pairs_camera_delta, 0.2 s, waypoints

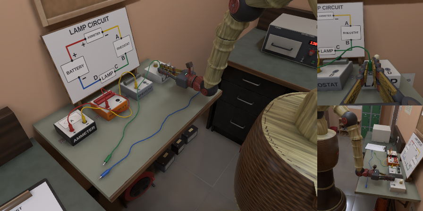R 19 -188 1175, -76 -38 53, 65 -51 57, 11. Base. Camera 710, 0 -75 -66

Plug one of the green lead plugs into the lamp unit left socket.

position x=+0 y=+0 z=-1 rotation rx=-0.1 ry=-0.4 rz=-0.3 grip=+13 | base forward=+0 left=+0 turn_left=+0.0
